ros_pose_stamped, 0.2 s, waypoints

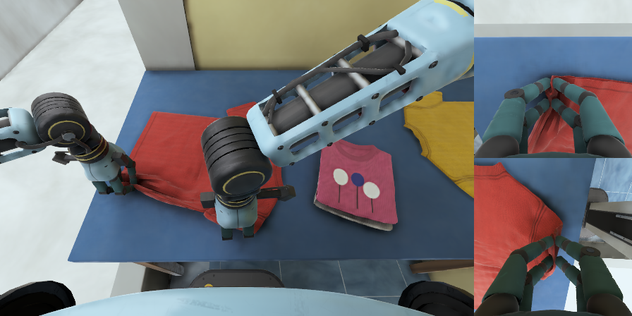R 248 3 71, 0 0 -100, -100 -8 0, 0, tips 18 -5 132, 19 9 133, -19 10 133, -19 -6 133. L 356 281 19, 0 0 -100, 100 0 0, 0, tips 19 6 132, 19 -10 132, -19 -11 131, -19 4 131. Base. Head 0 56. Camera 124 1 477, 56 0 -83, 0 -100 0
right_pose: {position: {x: 0.2482, y: 0.0026, z: 0.0714}, orientation: {x: 0.736, y: -0.676, z: 0.000, w: 0.003}}
right_gripper: {position: 0.0000}
right_thumb: {thumb_x: 0.0183, thumb_y: -0.0054, thumb_z: 0.1321}
right_index: {index_x: 0.0186, index_y: 0.0094, index_z: 0.1327}
right_middle: {middle_x: -0.0186, middle_y: 0.0101, middle_z: 0.1327}
right_ring: {ring_x: -0.0186, ring_y: -0.0059, ring_z: 0.1330}
left_pose: {position: {x: 0.3556, y: 0.2809, z: 0.0187}, orientation: {x: -0.709, y: -0.705, z: 0.001, w: 0.000}}
left_gripper: {position: 0.0000}
left_thumb: {thumb_x: 0.0187, thumb_y: 0.0057, thumb_z: 0.1316}
left_index: {index_x: 0.0186, index_y: -0.0100, index_z: 0.1323}
left_middle: {middle_x: -0.0186, middle_y: -0.0111, middle_z: 0.1310}
left_ring: {ring_x: -0.0186, ring_y: 0.0040, ring_z: 0.1315}
base: {forward: 0.0000, left: 0.0000, turn_left: 0.000}
head: {pan: 0.000, tilt: 0.978}

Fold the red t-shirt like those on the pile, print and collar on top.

right_pose: {position: {x: 0.2482, y: 0.0015, z: 0.0751}, orientation: {x: 0.737, y: -0.676, z: -0.001, w: 0.003}}
right_thumb: {thumb_x: 0.0186, thumb_y: 0.0251, thumb_z: 0.1098}
right_index: {index_x: 0.0186, index_y: -0.0340, index_z: 0.0971}
right_middle: {middle_x: -0.0186, middle_y: -0.0346, middle_z: 0.0968}
right_ring: {ring_x: -0.0186, ring_y: 0.0378, ring_z: 0.0950}
left_pose: {position: {x: 0.3505, y: 0.2818, z: 0.0219}, orientation: {x: -0.707, y: -0.707, z: 0.004, w: -0.002}}
left_gripper: {position: 0.0007}
left_thumb: {thumb_x: 0.0187, thumb_y: -0.0240, thumb_z: 0.1108}
left_index: {index_x: 0.0186, index_y: 0.0327, index_z: 0.0984}
left_middle: {middle_x: -0.0186, middle_y: 0.0285, middle_z: 0.1011}
left_ring: {ring_x: -0.0186, ring_y: -0.0338, ring_z: 0.0986}
base: {forward: -0.0002, left: 0.0000, turn_left: 0.000}
